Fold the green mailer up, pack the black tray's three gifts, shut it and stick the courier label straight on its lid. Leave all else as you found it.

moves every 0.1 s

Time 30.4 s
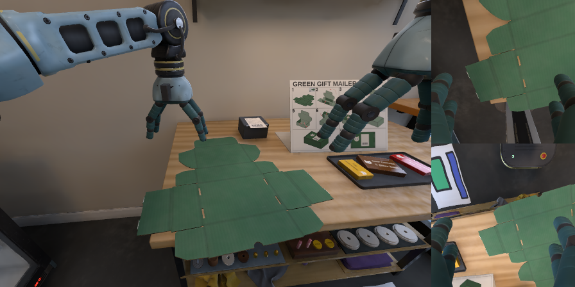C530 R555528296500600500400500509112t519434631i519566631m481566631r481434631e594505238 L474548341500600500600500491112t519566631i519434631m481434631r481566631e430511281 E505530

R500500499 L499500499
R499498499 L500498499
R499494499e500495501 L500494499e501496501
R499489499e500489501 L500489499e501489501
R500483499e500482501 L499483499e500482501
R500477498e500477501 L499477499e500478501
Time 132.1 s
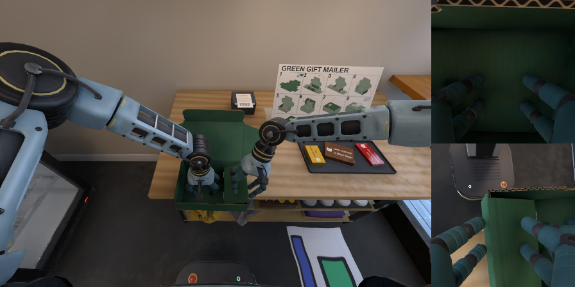C550 R521628305473591467404476512040t519472631i519528631m481529631r481472631e595542288 L487641312500600500400500503043t519530631i519470631m481469631r481530631e433533299 E500550

R496509498483493484500m500498501
R496509498483492485500m500498501 Li500494500
R497510497482492486500 Li500494501m500498501
R498510497481493488500m500497500 Lm500499501
R499511496479495492500 Lt500502501i500494501
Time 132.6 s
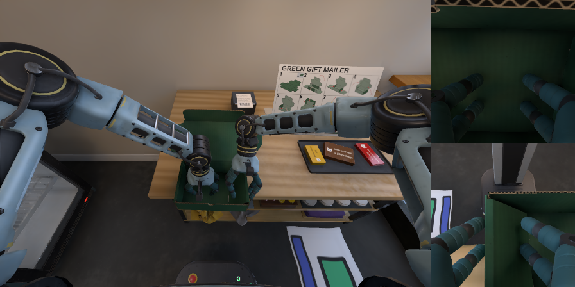C550 R520631304495582442400498505040t519472631i519528631m481528631r481472631e578547297 L487641312500600500400500503044t519530631i519470631m481468631r481530631e434533299 E500550

R500512496478497496500
R501510496481499499500 Lm500500501
R501507497488500500500
hold
Li500495501m500501501
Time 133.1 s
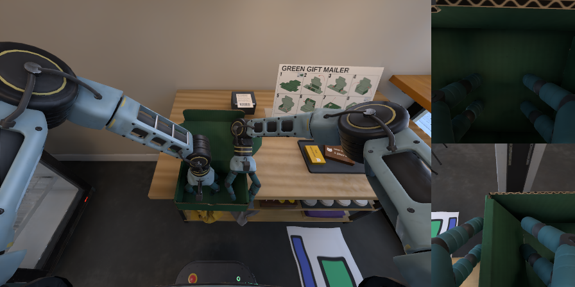C550 R520634302497568427400500504040t519472631i519528631m481528631r481472631e570557299 L487641312500600500400500502045t519530631i519469631m481468631r481530631e434533298 E500550

Lr500503501
Lt499502501
Rt500504500i500496500r500505500 Li500496501m500501500
R501501499m500499499 Lm500502500
R502501499t500504500i500496500r500505500
R503501499t500499500i500496500m500499500r500505500 Li500497501
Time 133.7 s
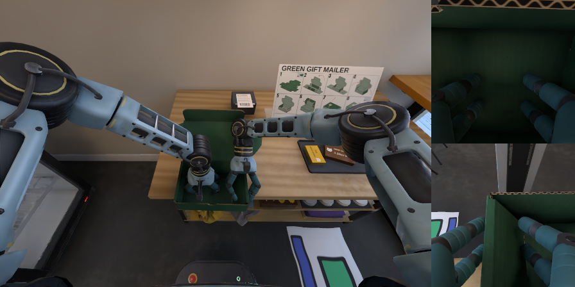C550 R521634302497568427400500504032t519476631i519524631m481529631r481476631e571557299 L487641312500600500400500502045t519530631i519469631m481469631r481530631e433533299 E500550

R504501499i500496500m500500501r500505500
Ri500496500r500502500 Lm500502500
R503500499i500496500m500499500r500499500 Lm500503500r500503500
R503500499i500496500 Li500497501
R504501499i500496500m500498499 Lt499501500
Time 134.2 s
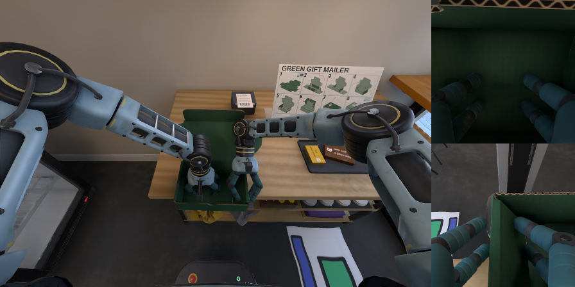C550 R522634302497568427400500504028t519474631i519519631m481532632r481477631e572556299 L487641312500600500400500502045t519531631i519469631m481469631r481531631e434533299 E500550

R504501499i500496500m500499499
R504501499i500499500m500498499r500501500 Li500498500
R503500499t500509498i500487496m500485497r500514496 Lm500503500
R503500498t500517495i500475489m500472492r500526490 Lm500504500r500502501
R503500499t500521492i500467482m500465487r500531484 Li500498501
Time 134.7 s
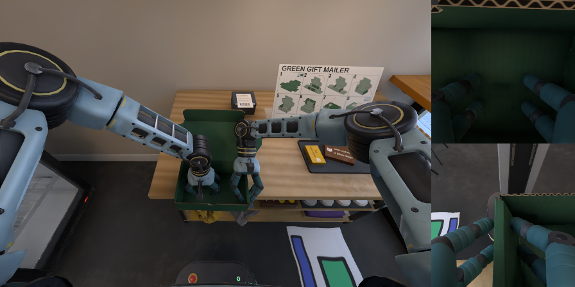C550 R523634301497568427400500504012t519486628i519514630m481522629r481487629e573556299 L487641312500600500400500502045t518531631i519469631m481469631r481531631e434533299 E500550

Rt500514494i500472484m500473489r500523487 Lt500498500i500503500m500505500r500497500
Rt500509496r500523487 Lt500494499i500509498m500510498r500491498
Lt500492499i500513498m500513498r500488498
Lt500493499i500512498
Lt500495500i500506500m500509499r500495500
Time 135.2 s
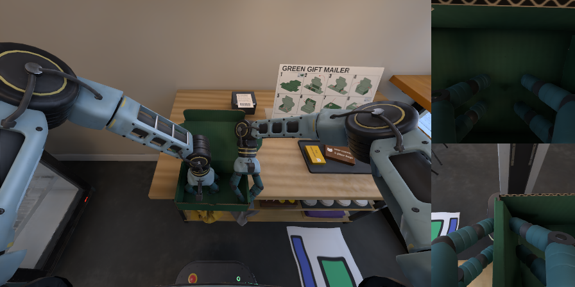C550 R524634301497568427400500504010t519487627i519513629m481522629r481487628e574556298 L487642312500600500400500502032t519527630i519479629m481474630r481520629e434533298 E500550

Lt500498501i500498501m500503500r500503501
Lt500499501i500495501m500501501r500505501
L499508499500500500500t500500501i500494501m500499501r500506501
Lt500501501i500494501r500506501
Li500494501m500498501
Lr500505501
Lt500502501i500494501
Lm500497501
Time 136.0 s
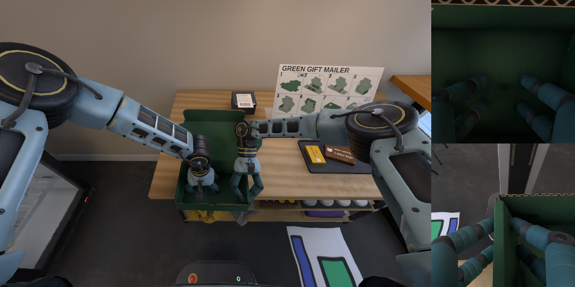C550 R524634301497568427400500504010t519487627i519513629m481521629r481487628e574556298 L487642312500600500400500503035t519527630i519476630m481474630r481525630e434533298 E500550

hold
hold
R502500500500499502500
R503500500500499505500
R503500500500500507500
R503500500500500507500 Lr500505501
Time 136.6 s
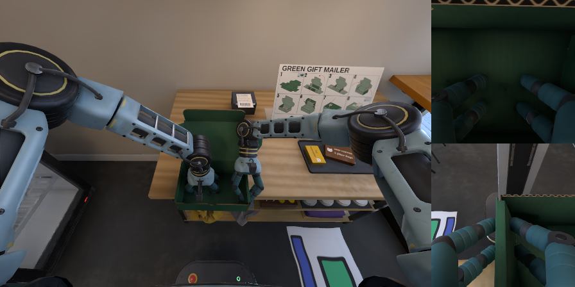C550 R524634301494568427400496504009t519488627i519513629m481518629r481488628e575556298 L487642312500600500400500503035t519527630i519476630m481474630r481525630e434533298 E500550

R503500500500500508500t500507497m500479490r500523487
R502500500500499508500m500483492r500523487
R502500500501499508500m500486493
R502500500501499508500m500488494
Ri500473484r500523487
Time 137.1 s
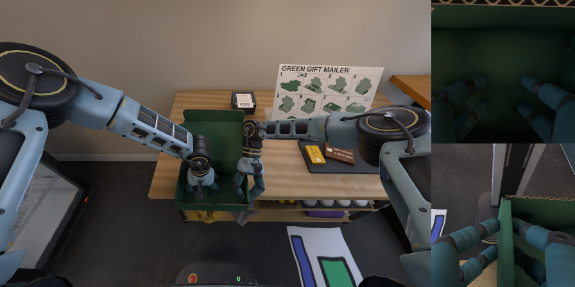C550 R524634301487568428401486504005t519491626i519512629m481512627r481488628e579557297 L487642312500600500400500503036t519527630i519476630m481474630r481525630e434533298 E500550

R501500500500499504500t500503499
Ri500473484
Rm500490495r500524487
hold
hold
R500501500500499497500t500499501i500479489m500496498r500517492
